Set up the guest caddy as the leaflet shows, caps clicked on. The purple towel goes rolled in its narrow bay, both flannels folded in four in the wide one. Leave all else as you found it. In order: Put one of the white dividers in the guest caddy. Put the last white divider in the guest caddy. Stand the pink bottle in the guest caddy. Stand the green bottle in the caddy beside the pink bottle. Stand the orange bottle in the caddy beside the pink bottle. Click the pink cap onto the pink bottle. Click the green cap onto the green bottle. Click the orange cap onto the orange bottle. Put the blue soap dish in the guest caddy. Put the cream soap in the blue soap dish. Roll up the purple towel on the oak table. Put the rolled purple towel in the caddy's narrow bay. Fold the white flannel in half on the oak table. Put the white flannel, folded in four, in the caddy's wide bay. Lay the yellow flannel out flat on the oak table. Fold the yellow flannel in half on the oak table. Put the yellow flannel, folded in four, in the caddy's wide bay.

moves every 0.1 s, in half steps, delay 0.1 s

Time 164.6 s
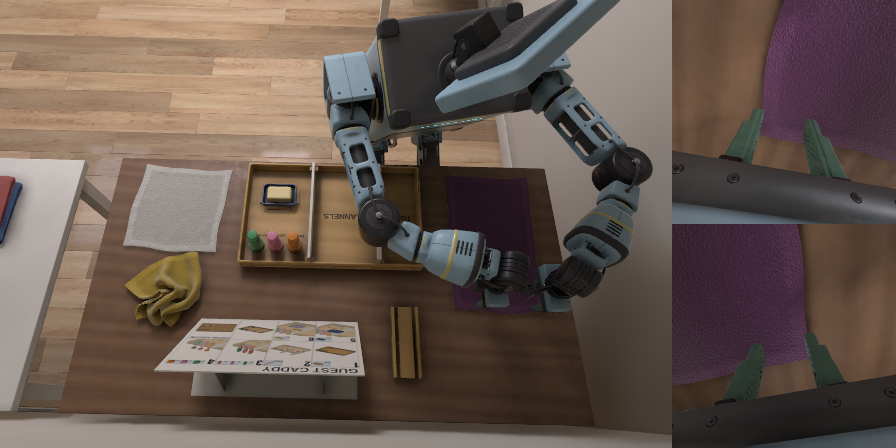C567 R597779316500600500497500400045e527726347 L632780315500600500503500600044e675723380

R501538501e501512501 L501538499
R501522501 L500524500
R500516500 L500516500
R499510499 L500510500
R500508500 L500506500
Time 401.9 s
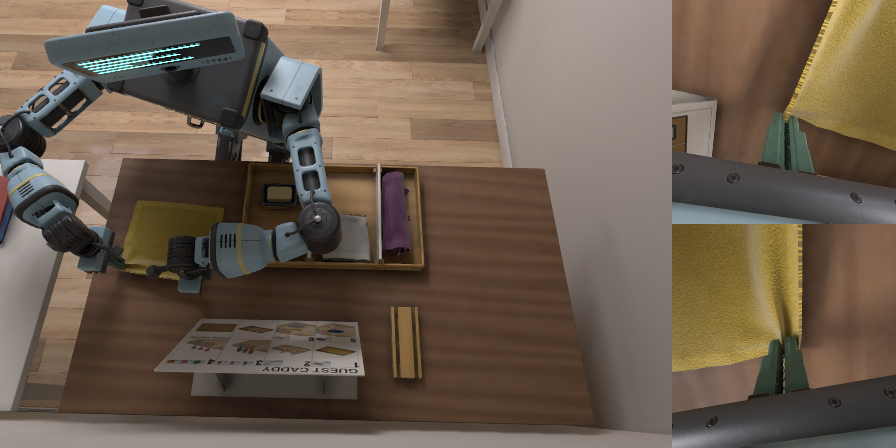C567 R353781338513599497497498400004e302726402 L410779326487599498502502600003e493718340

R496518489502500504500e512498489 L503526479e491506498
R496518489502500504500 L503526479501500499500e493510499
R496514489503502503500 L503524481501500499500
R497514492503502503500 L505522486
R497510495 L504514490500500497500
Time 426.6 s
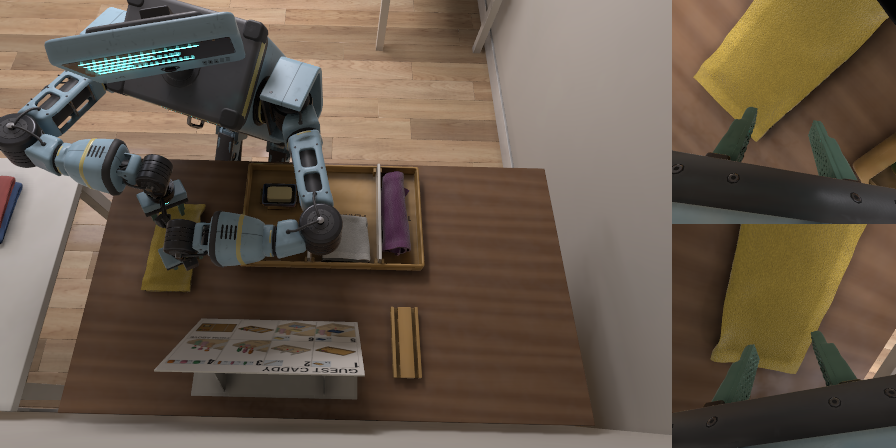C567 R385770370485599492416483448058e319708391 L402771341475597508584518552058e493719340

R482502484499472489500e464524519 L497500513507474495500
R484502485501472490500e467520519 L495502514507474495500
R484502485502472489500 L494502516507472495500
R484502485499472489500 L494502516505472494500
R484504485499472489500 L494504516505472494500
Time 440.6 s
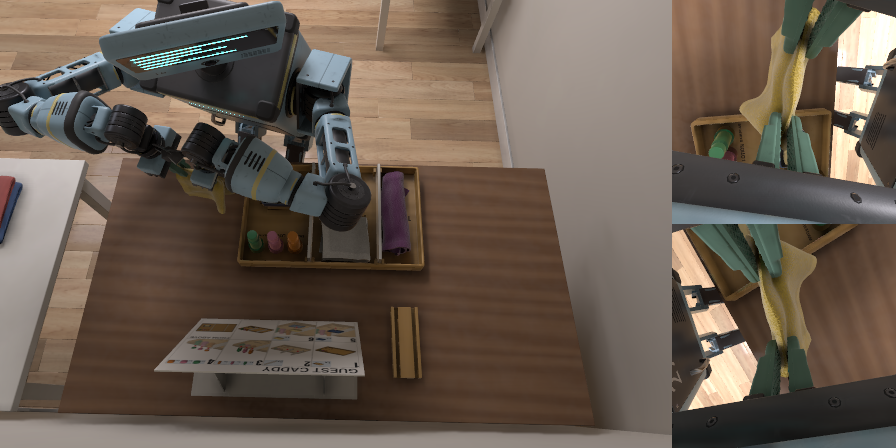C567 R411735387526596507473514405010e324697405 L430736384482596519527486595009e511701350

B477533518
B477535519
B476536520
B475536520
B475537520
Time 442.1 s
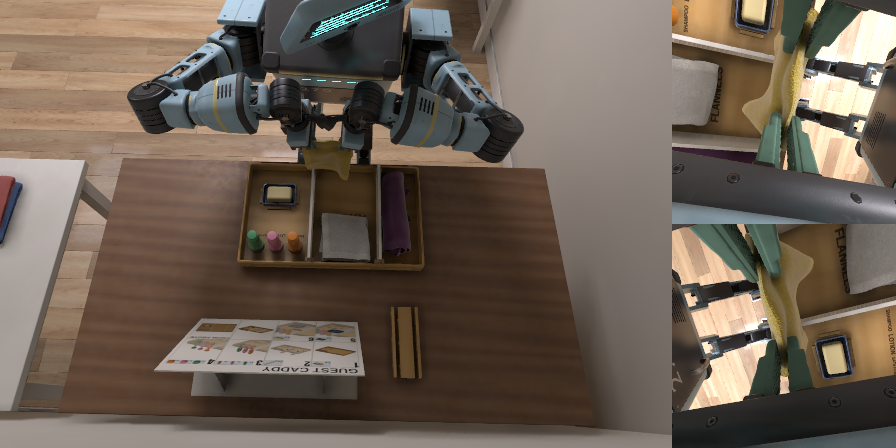C567 R490735409524596512494514401010e402697407 L509736410478596515507486599009e596701394

B488519510
B489516508
B492512507
B494508505
B497505503
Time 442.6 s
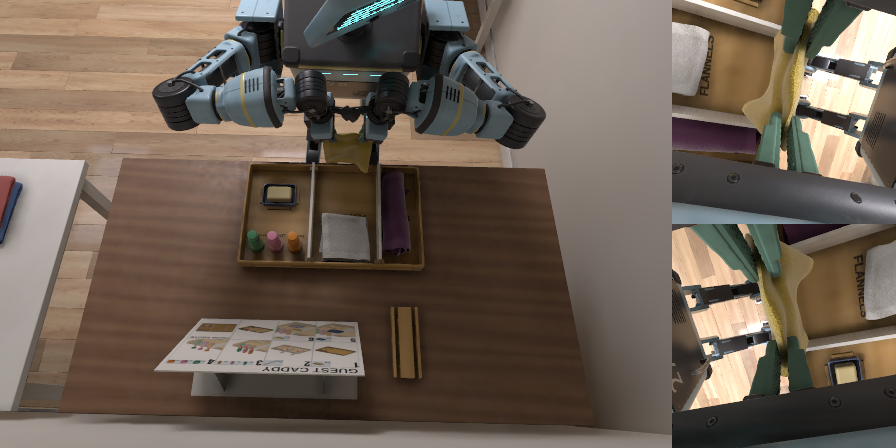C567 R501735413523596513496514401010e412697409 L520736415477596515504486599009e607701401

hold
hold
hold
hold
hold
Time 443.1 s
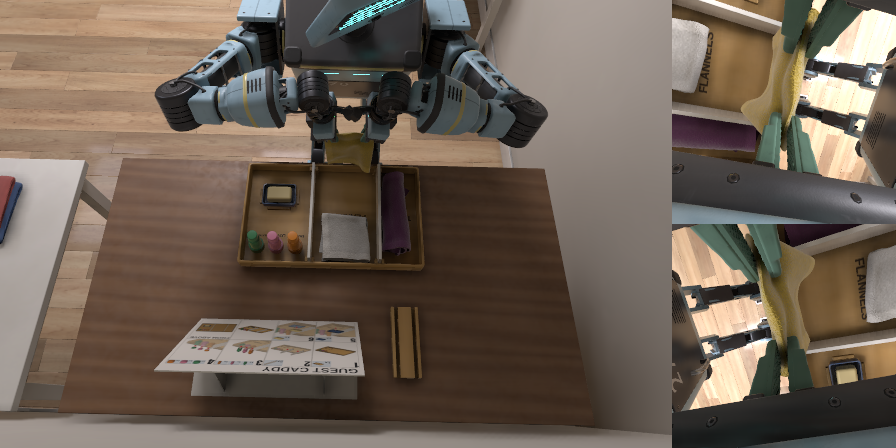C567 R501735413523596513497514401010e413697409 L521736415477596515504486599009e608701402

hold
hold
R500500500500500500500 L500500500500500500500
hold
hold
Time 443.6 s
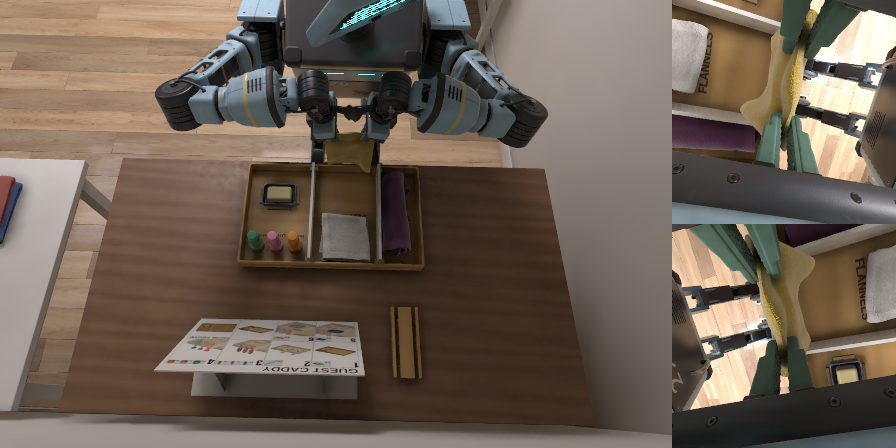C567 R502735413523596513496514401010e414697409 L521736415477596515504486599009e608701402

hold
hold
hold
hold
hold
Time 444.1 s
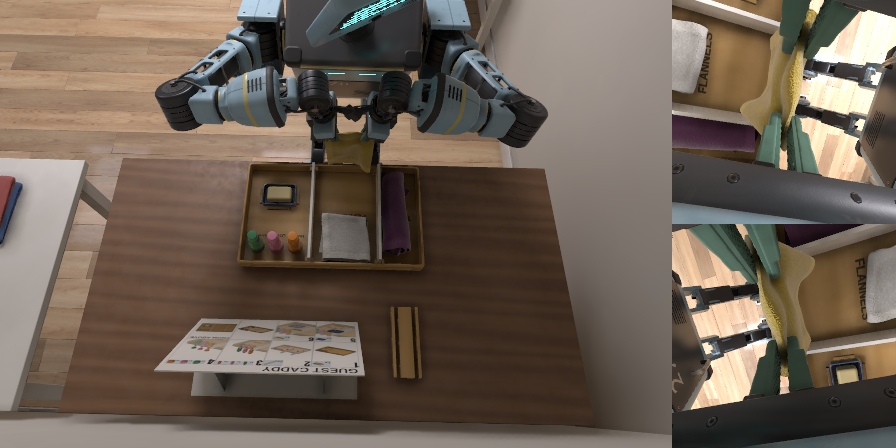C567 R502735413523596513496514401010e414697409 L521736415477596515504486599009e608701402

hold
hold
hold
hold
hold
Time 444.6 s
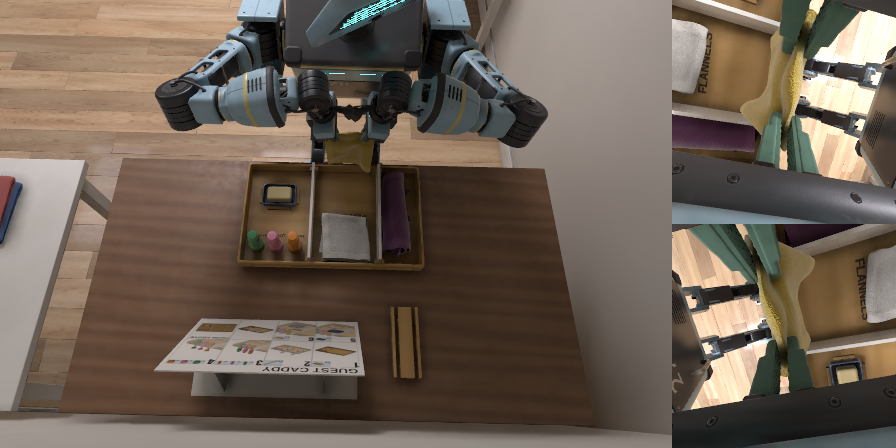C567 R502735413523596513496514401010e414697409 L521736415477596515504486599009e608701402

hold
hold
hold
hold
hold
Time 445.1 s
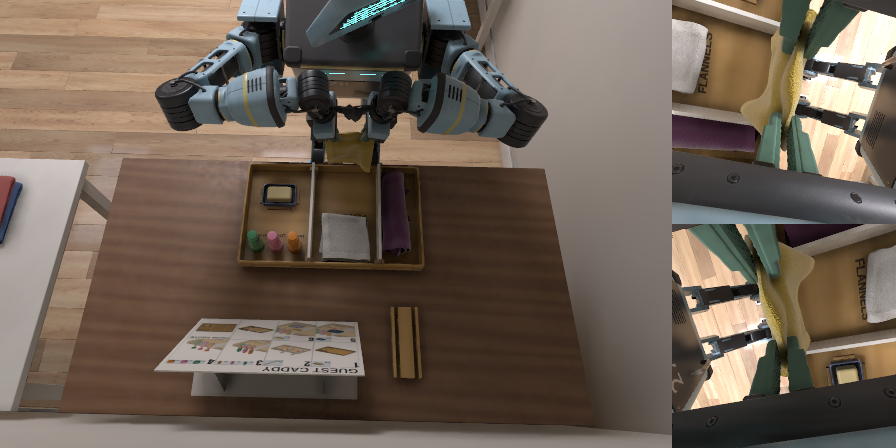C567 R502735413523596513496514401010e414697409 L521736415477596515504486599009e608701402

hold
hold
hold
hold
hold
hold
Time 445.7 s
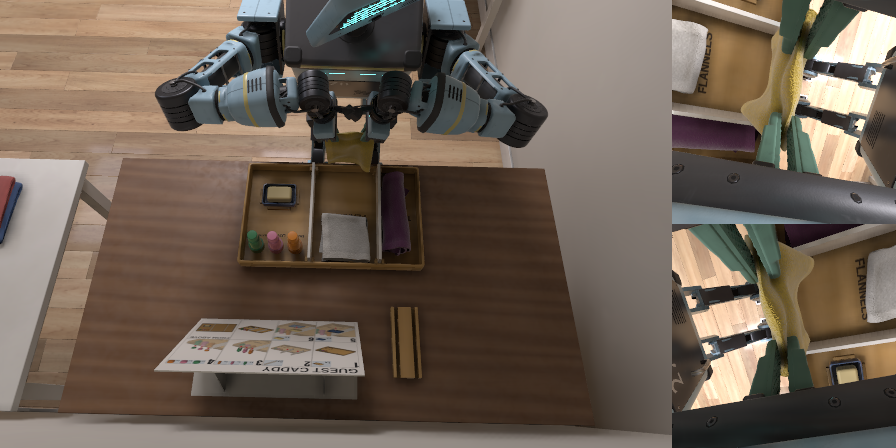C567 R502735413523596513496514401010e414697409 L521736415477596515504486599009e608701402

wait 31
R499504504503500500500 L500504503503498500500
R498506514506500500500 L501508511506498500500
R497512524510498501500 L500514524510498498500
R496518534514498499500 L499518534514498496500
R495522539516498500500 L499522537515498498500
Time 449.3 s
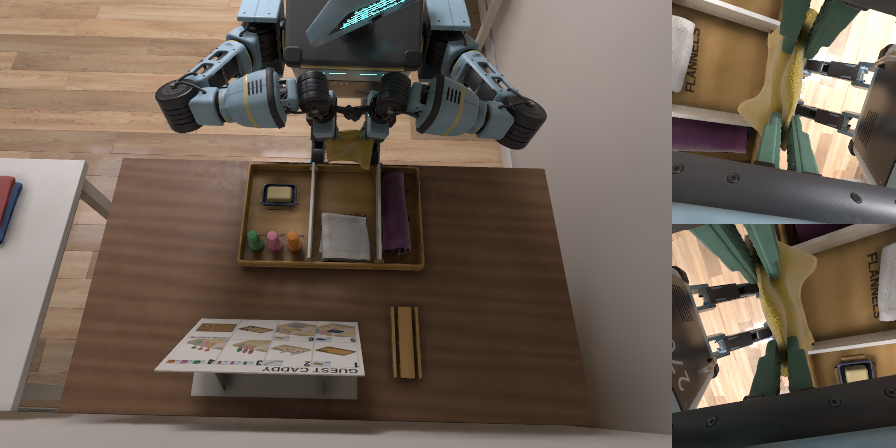C567 R502737417523596518497519402010e413698409 L520738419477595520504481598009e608702402

R495524539516498500500 L499526537517498499500
R498530536516498500500 L501532533515498498500
R498534530514500499500 L500536527513498498500
R496538523513500501500 L500540521511500499500
R498540517510500501500e497522497 L502542515508500499500e503526500
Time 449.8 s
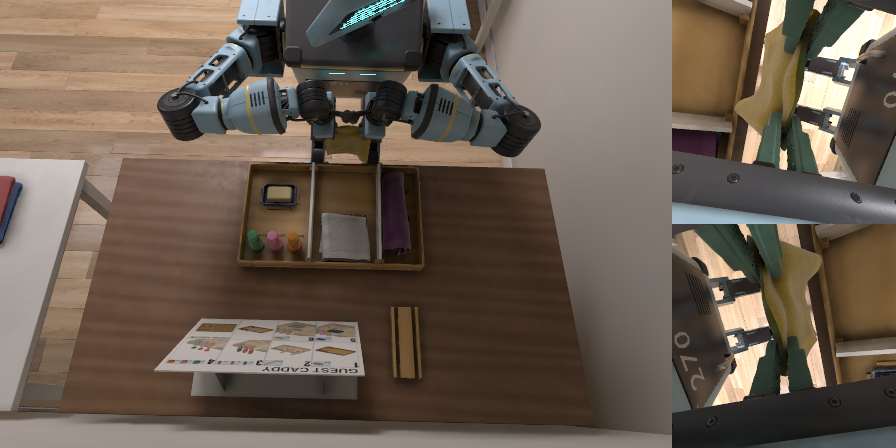C567 R501746427524592531497533406010e412706408 L520747429478592533503467594009e607710400

R498542514507498501500 L502544513507500498500e506520500
R498538511506498500500 L504540511507500498500e503524500
R498530509504500501500 L502530507
R498520506504500501500 L502520504
L503512503501498499500
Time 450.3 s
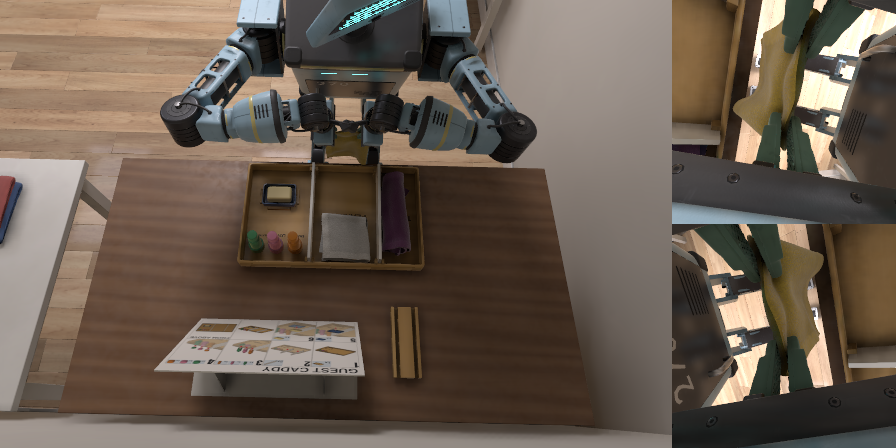C567 R501755429524590535497537407010e411711408 L520755431478591536504463593009e608715400

hold
hold
R499502501 L501500499501500499500
hold
hold
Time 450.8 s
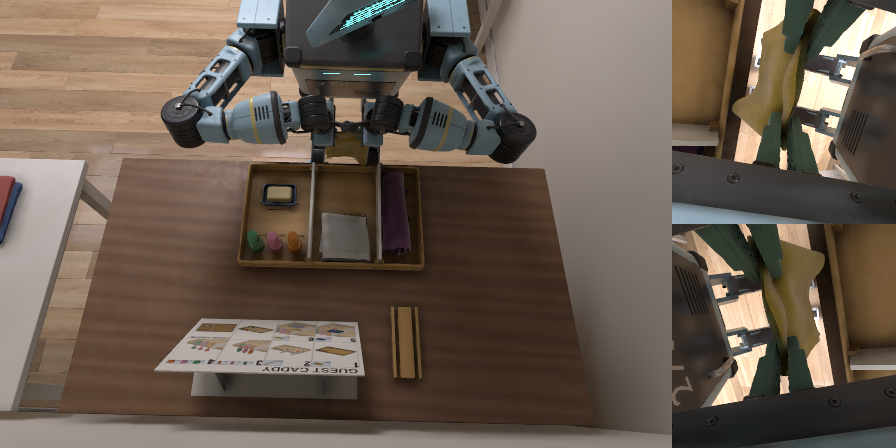C567 R501755429524590536497537407009e411712408 L520756432478590537503463593009e608716400

hold
hold
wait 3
L501502499
R498502496 L501504496
R497504492 L502506491503500500500
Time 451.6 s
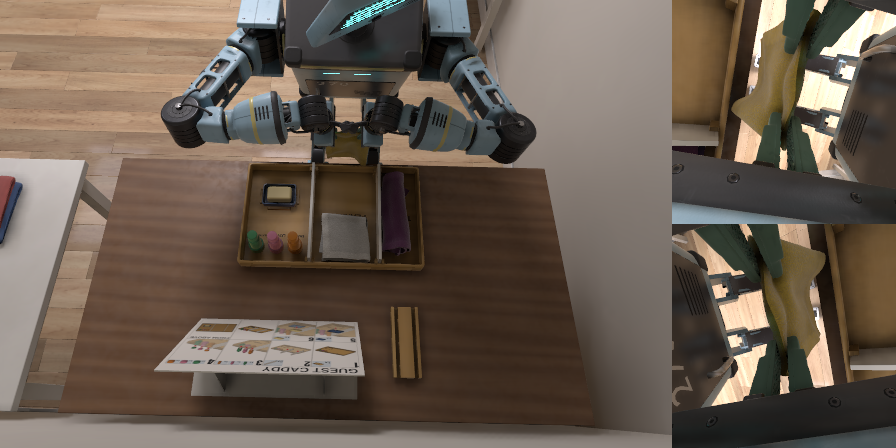C567 R501755429524590536497537407009e411712408 L520756431478590537503463593009e608716400

R498508485504500501500 L502510483504500498500
R497512479507500501500 L501514477505500497500
R498512475 L503514473507498498500
R498512472506500500500 L502514470506498500500
R498512469506500500500 L501512469504500498500
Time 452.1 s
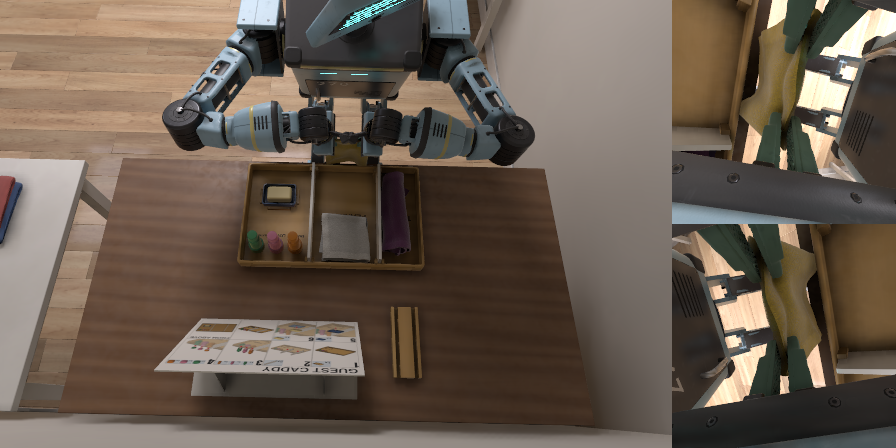C567 R501757424524589539497540409009e411714407 L520758426478589541503459591009e609719400

R497512468506500500500 L501512466505500497500
R497510468504498501500 L501512466507500498500
R497510468504498501500 L501512466
R498512466504500501500e508504497 L502512467504498498500
R497512468506500500500e508504497 L502514467504498498500
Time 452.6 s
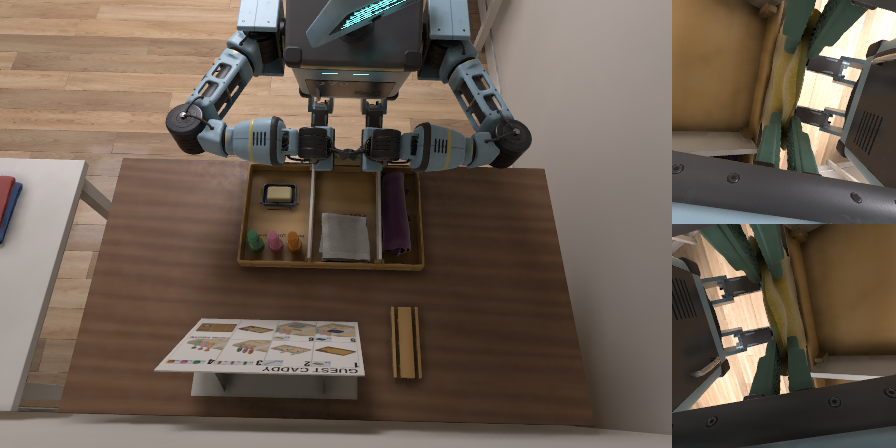C567 R501761414524587543498545411009e413718407 L520761417478587545503455589009e608722400

R498514469506500500500 L501516466504500498500
R498518469504500501500 L502518467504500498500e496508499
R498518469504500501500 L501520469504500498500e496506499
R497520470 L502522470e491508498
R497520473503500500500 L502522470504500498500e491512498
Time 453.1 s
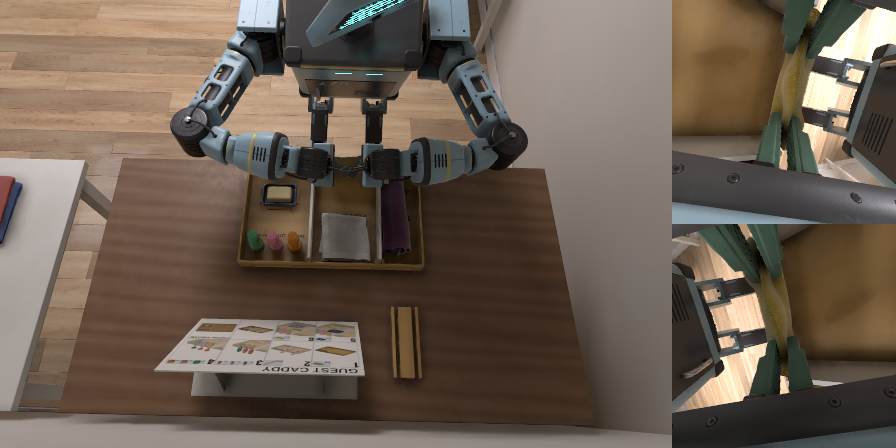C567 R500765406524585546498548412009e415721406 L519766408478585548503452587009e606725400

R498520472 L502522470e491510498
R497520470504500501500 L502522470
R497520470 L501522472501500499500
R498522472 L501524472504500498500
R497522473501498501500 L502524470
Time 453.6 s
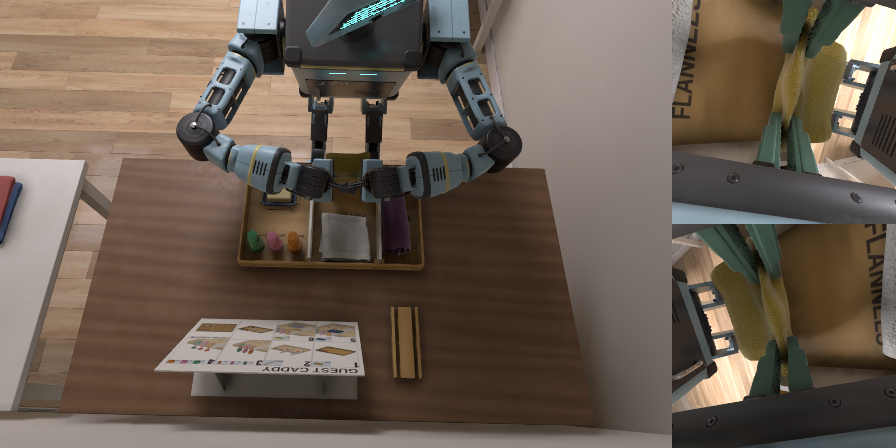C567 R500770399525584548497550414009e417723405 L519770401478584550503450586009e604727399

R497520473 L502522470
R497520473501500501500 L503520473
R497518476 L501520477
R497518476 L501520477
R497518476 L503520476
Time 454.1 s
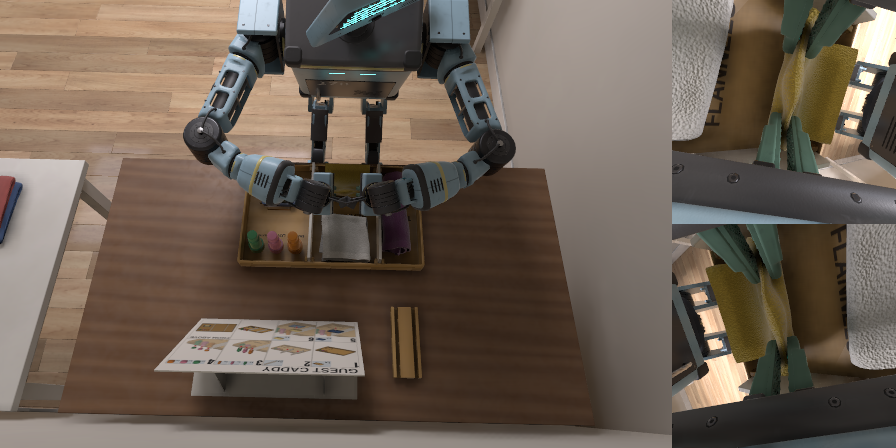C567 R500775392524584549497551414009e420726404 L519775394478584551503449586009e601730399

R499518477 L503520476
R499518477 L503520476
R497518476 L501520474
R497518476e511498496 L503520476
R497516479e511500496 L503518479501498499500
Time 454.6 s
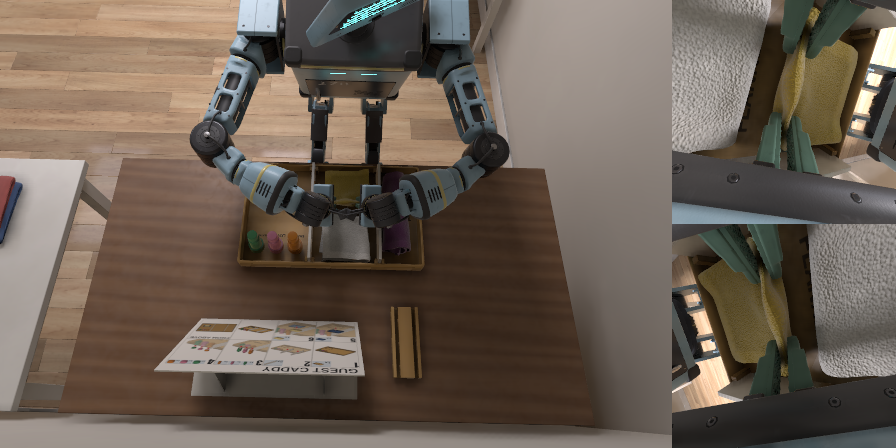C567 R500780385524584549498551414009e424728403 L519780387478584551503449586009e598732398

R498512485e510504498 L502514483
R496510489 L502510489
L504506493
hold
R499502499
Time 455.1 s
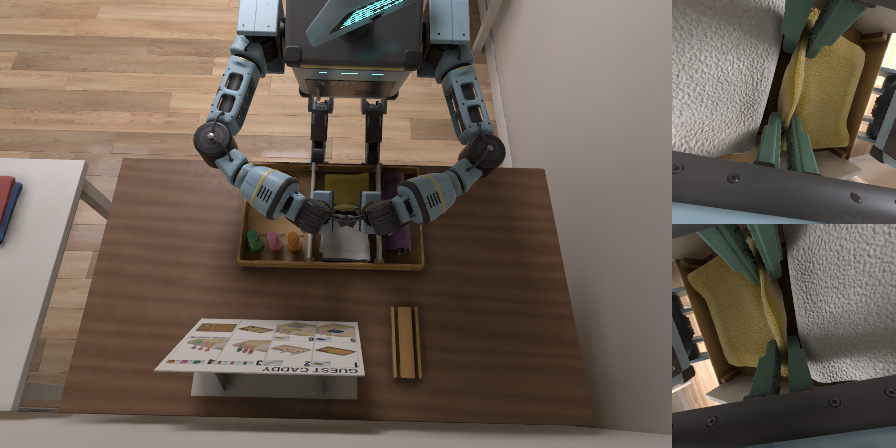C567 R500781383524584549498551414009e426729402 L518782385478583551503448586009e596733398

hold
R499502499500500500511 L503504497499500499512
R499500499 L503502500
R497496500500500500516 L503498500500500497520
R499494501 L501496501
R500496503 L500496503
R500496503 L500496503
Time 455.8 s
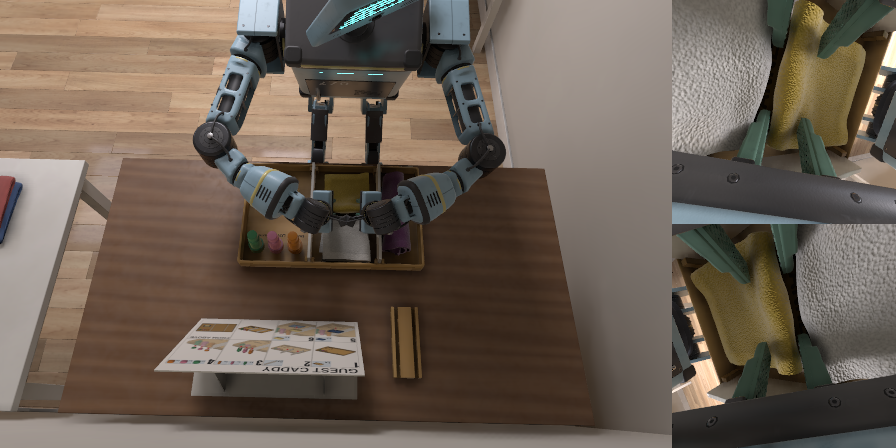C567 R499781383524584549498551414031e425729402 L519782385479584551503448586031e596732398

R500494503 L500494500
hold
hold
hold
R500498497500500500503 L501498499500500500503
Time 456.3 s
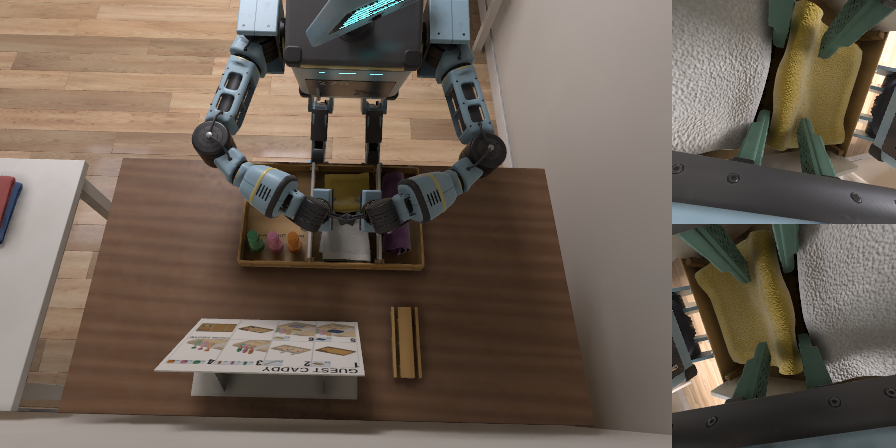C567 R499780384524584549498551414031e425728403 L519781385479584551502449586031e596732398

R500494494 L500494497
R499486492 L499486492e500484497
R499482489 L498480487499500501500
R501478487499500501500 L499478486
R500476484497500500500 L501478487
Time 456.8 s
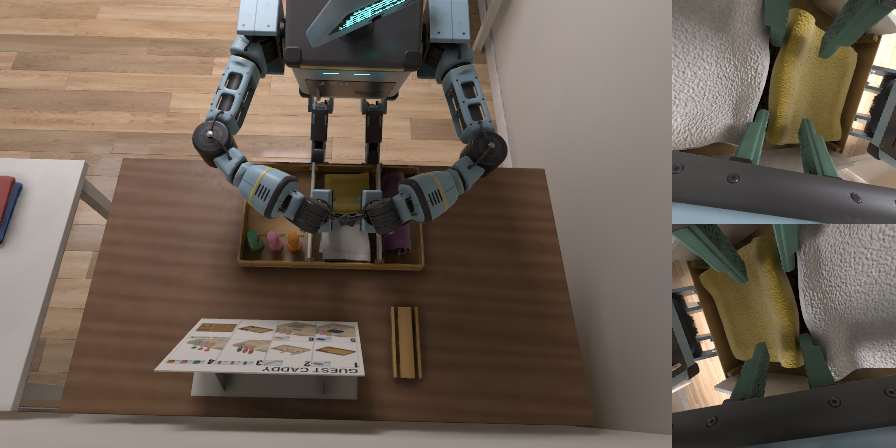C567 R499776381524584549497551414034e426727402 L519777383479584550503449586034e596729397

R500476484497500500500 L501476487497500500500
R499476489497500500506 L501474487496500499506
R498472493493500502500 L501470490493500499500
R496466496487498502500e486468504 L504466496487500499500
R493460502482498503500e479460506 L506460502483502498500
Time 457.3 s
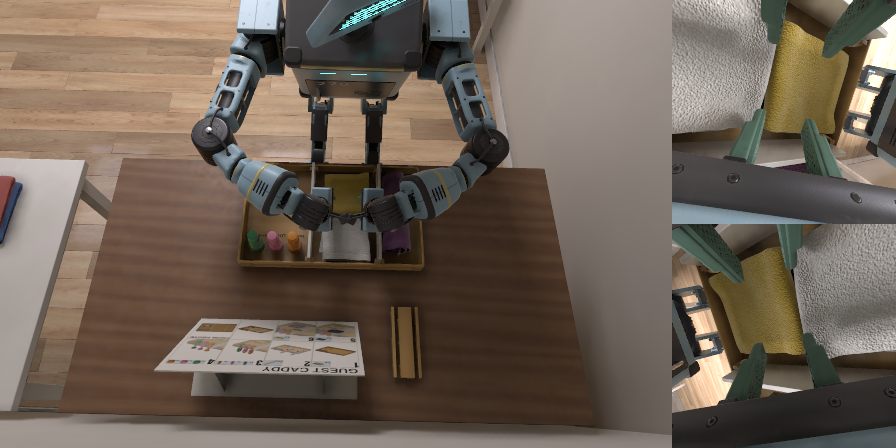C567 R499768378523587544498545411040e426721402 L519769380479587545503455589040e596724397

R492456506479500503500 L507458507479502497500
R491458508479500503500 L507458507477500499500
R492462506480498504500 L509460505480500498500
R496472504485498502500 L507470504486502498500
R497480503490500502500 L503480503490500499500
